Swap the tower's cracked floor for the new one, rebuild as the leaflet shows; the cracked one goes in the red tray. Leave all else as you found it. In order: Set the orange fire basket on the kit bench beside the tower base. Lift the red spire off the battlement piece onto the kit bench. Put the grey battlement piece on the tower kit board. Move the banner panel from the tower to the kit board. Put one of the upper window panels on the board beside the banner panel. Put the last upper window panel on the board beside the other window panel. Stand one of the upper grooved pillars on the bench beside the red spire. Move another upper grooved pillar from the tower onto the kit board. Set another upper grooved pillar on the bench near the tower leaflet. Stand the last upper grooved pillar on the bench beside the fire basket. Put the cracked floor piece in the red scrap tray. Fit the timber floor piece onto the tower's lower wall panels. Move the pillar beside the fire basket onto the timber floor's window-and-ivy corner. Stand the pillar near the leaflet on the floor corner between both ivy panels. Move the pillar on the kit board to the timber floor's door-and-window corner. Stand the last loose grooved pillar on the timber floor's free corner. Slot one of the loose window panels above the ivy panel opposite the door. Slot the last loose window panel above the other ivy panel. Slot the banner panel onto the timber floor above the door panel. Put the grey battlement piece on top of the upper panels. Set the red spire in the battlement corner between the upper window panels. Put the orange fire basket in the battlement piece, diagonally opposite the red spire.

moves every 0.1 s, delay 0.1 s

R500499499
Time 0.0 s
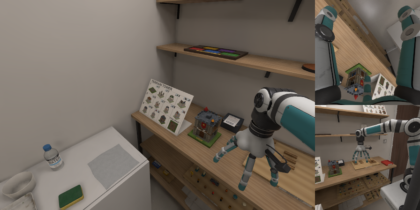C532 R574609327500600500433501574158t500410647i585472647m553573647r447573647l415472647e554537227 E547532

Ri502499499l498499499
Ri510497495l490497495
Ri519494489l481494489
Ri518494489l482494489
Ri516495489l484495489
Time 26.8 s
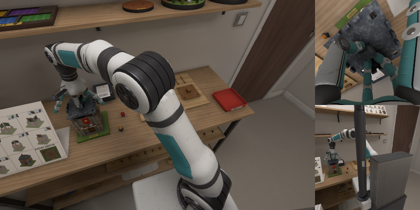C549 R408628364490599497471500596027t500478646i599468640m512517646r488517646l402468640e493546304 E482549

R521494511499511499500i495501503l507502504
R528494516499516499500i494502503l506502503
R536496521499521498500
R541498524498525498500
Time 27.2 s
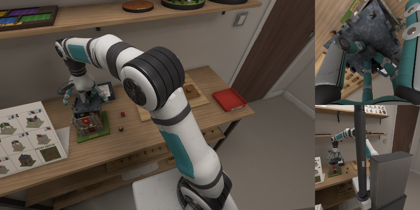C549 R419626371491600497494502600027t500478646i593469643m512517646r488517646l409471644e498544305 E482549

R543500526498527498500i496502502r503492496l502500501
R541502525499526497500
R537503523499524497500
R533503521500522498500
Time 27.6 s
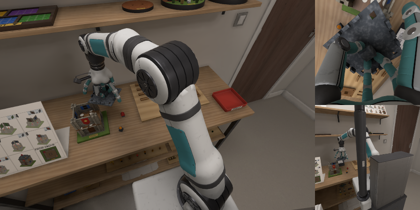C549 R436627382494600498532504595027t500478646i590471645m512517646r488517646l411471645e504542307 E482549

R532504520500521498500
R531505520499521498500
R531506521499521498500
R533507523500522498500
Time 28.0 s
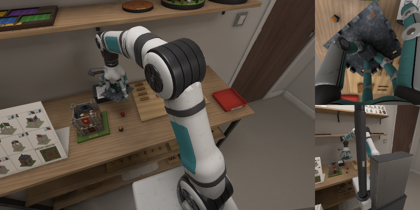C549 R451630392496600498563504577027t500478646i590471645m512517646r488517646l411471645e508543310 E482549

R536508525500524498500i499500500m498492496r503491496
R540510527500526498500
R544511531501529498500
R547513533501531498500
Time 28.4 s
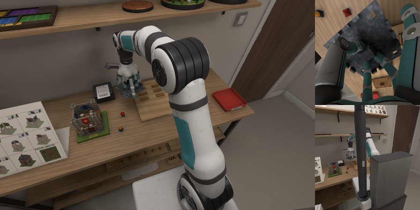C549 R468635405499600500589501545027t500478646i589471645m513517646r488517646l411471645e511544316 E482549

R548514534501531498500
R548515534501531498500
R547514534501531498500
R546515533501531498500
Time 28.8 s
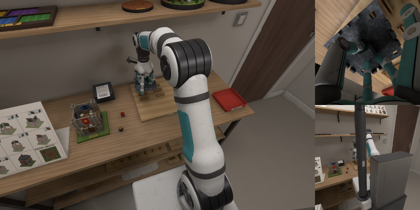C549 R486641418501600500600499506027t500478646i589471645m513517646r488517646l411471645e516549325 E482549

R546515533502531498500
R546515533503531498500
R545515532503531498500
R545515532502531498500
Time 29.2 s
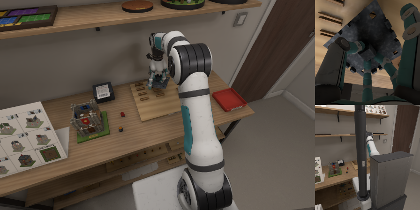C550 R508649434505600502589497454027t500478646i589471645m513517646r488517646l411471645e521557335 E482549

R545515532503531498500m498493497r502491496
R545516533503531499500
R544516533503530499500
R543516531503528499500
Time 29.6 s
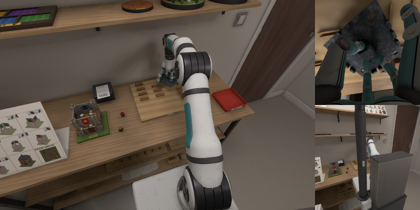C550 R527657449507600502559497420027t500478646i589471645m513517646r487517646l411471645e528571346 E482549

R538515528504525498500
R532514523503520499500
R524512517502515499500
R516511511502510499500
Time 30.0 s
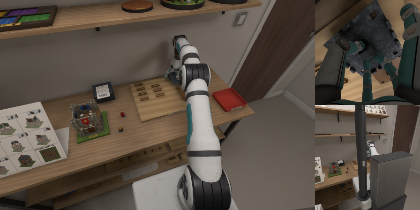C550 R539662457509600503536499407027t500478646i589471645m513517646r487517646l411471645e533587354 E482549

R508511505
R502511501501501500500
R500508500
R500505499t500512494m499493498r502491496
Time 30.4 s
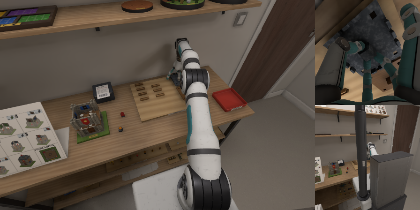C550 R541667459510599503532500405027t500478646i589471645m513517646r487517646l411471645e534591356 E482549

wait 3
Rt500506497m499496498r501495498
Rt500500501m500500499r500499500
R500499499t500499500m500501500r500501500
Rm501501500r499501500
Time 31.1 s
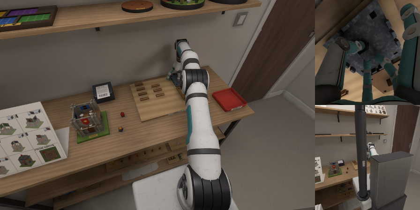C550 R541668459510599504532500405029t500476647i589471645m513518646r487518647l411471645e534591356 E482549

Rt500499499
Ri502499499m502501500r498501499l498500499
Rt500495500i503499499m504504500r496505500l497499499
R500498498t500494500i513496493m504505500l487496493
R500493498t500496500i516495491l487496492
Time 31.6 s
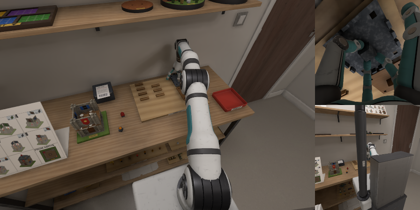C550 R541668459510599503532500405038t500472646i593470643m516521646r484522646l407470643e534591356 E482549

R500488499i515495490l487496492
R500487499i511496491l488496491
R500489498i505498496l490497492
R499491498i508497493
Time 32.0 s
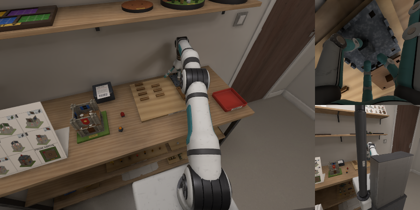C550 R541663459510599504532500405043t500471646i606465635m517524646r483523647l391465633e534589355 E482549

R498492497500499500500l496499496
R495493495500497500500i504499496
R493493492500495500500t500501500r501499500
R488492487499492500500t500505500m497497500r503496500
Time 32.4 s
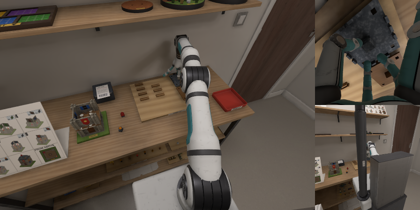C550 R539661457510599504536500407043t500471646i611464631m517524646r483523647l390464632e533585354 E482549

R483490483499489500500t500508500m495494500r505493500
R475488477499484500500t500510500m494491500r506492500
R468486471498479500500t500505500m496495500r503496500
R463485466498475500500t500505500m497496500r503496500
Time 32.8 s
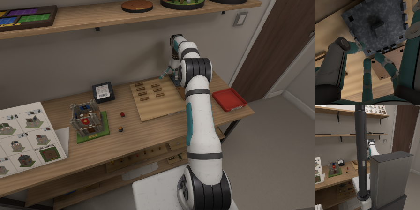C550 R529656448509600504557498418025t500480646i610464632m512517646r488516647l391465632e529571346 E482549

R459484464498472500500t500501499m499499499r501498499
R458484463498470500500t500505498i502499498m498497498r503496498l498499498
R459484462498470500500t500501500i503499497m499498500r501499500l497499497
R459484462498470500500t500503499m499498499r502498499
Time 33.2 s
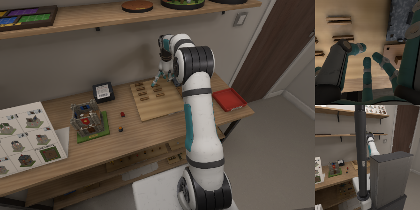C550 R511650433507600505586496450018t500484645i609464632m510514645r490513646l391464633e523556334 E482549

R459484463498470500500t500505497i500501500m497496498r503496497l500500499
R459485463498470500500t500499501i503499497m500500501r500501501l496499497
R458485462498470500500t500501500i503499497m499500500r501499500l497499497
R458484462498469500500t500503499i501499499m498498499r502497499l498499498
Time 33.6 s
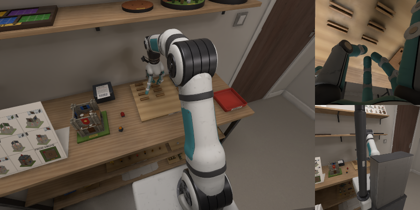C549 R492643417506600506600495493016t500485645i609465633m510513646r491513646l391465633e518547322 E482549

R458484462499469500500t500498501i504499496m501501501r499501501l496499496
R457485462499470500500
R457485461499470500500i504499496l496499496
R457486461499470500500l498499498
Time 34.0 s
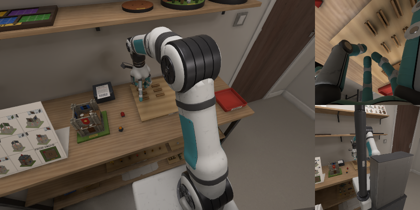C549 R473637401503600507592494539017t500483646i609465633m510514646r490513646l391465633e514541311 E482549

R458486462499470500500r499501500l498499498
R458487463499470500500
R458487463499470500500l496499496
R459489463500470499500
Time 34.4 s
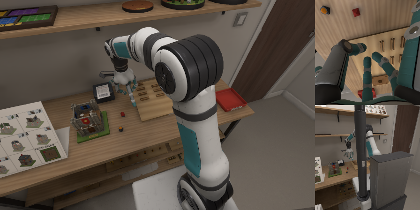C549 R454632385501600507565494575019t500483646i609465633m510514646r490514646l392465633e511538303 E482549

R459490464500470499500
R459492464500470500500
R459493465500470500500
R460496465501470499500
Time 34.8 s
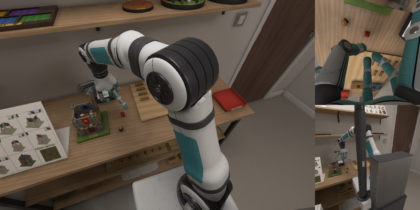C549 R436628370499600508525492596019t500483646i609465633m510514646r490514646l391465633e507537297 E482549

R459500466501470499500
R460504468501472500500
R463508471500475500500
R470510476500480500500
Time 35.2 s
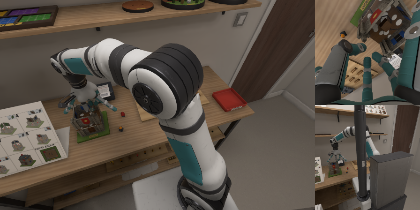C549 R418630357498600509484491598019t500483646i609465633m510514646r490514646l391465633e500539295 E482549

R476513481501485500500
R485514488501490500500
R493514493500494500500
R498508497
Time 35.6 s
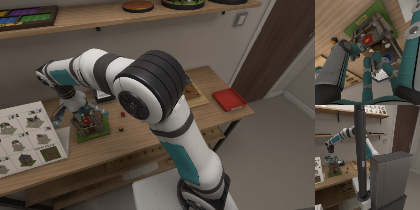C549 R410637351497600509467490594019t500483646i609465633m510514646r490514646l391465633e496542295 E482549

hold
hold
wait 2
R502507500
R502514500t500501500m499499500r501499500
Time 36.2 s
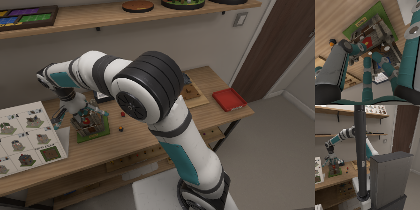C549 R410638351497600509467490594019t500483646i609465633m510514646r490514646l391465633e495542296 E482549

R502514500t500504500m497496500r503496500
R501508500
R501503499t500504500m497496500r503496500
Rt500504500m497496500r503496500
